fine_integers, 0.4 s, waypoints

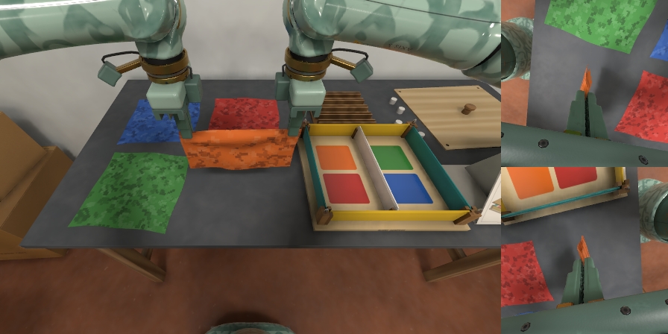R 493 -87 221, 0 0 -100, -100 -1 0, 2. L 487 129 220, 0 0 -100, 100 1 0, 2. Base. Head 0 52. Camera 161 0 517, 62 0 -79, 0 -100 0
49282,-8749,22089,22311,-22116,62,220,48700,12896,21983,-22065,-22345,-45,221,0,0,0,-10,9060

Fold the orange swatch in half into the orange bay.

49274,-8752,22037,22240,-22136,157,106,48702,12875,21945,-22056,-22377,12,170,3,-3,-1,-8,9060
